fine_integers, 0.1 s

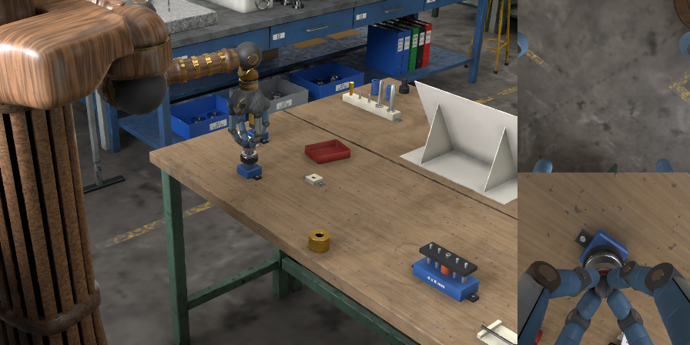R 704 -82 119, 0 0 -100, 43 90 0, 19, tips 0 -20 179, 19 0 178, 0 19 178, -18 0 178. L 445 579 291, 15 -1 -99, -39 -92 -5, 195, tips 0 110 179, 110 0 179, 0 -110 179, -110 0 179. Base. Camera -986 -1338 1094, 72 52 -46, 58 -81 0
70382,-8157,11918,6929,30621,32,1892,0,-1995,17885,1886,-10,17804,46,1857,17828,-1769,-33,17815,44509,57851,29080,-30507,6330,-2372,19540,0,10977,17882,10985,0,17878,0,-10985,17878,-10984,-1,17878,0,0,0

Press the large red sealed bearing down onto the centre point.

70178,-8228,10293,6930,30662,17,2191,0,-1901,17825,2486,190,18204,188,2205,18056,-2669,167,18315,44483,57850,29110,-30500,6329,-2368,19540,0,10979,17881,10987,0,17877,0,-10987,17877,-10986,0,17877,-13,5,2
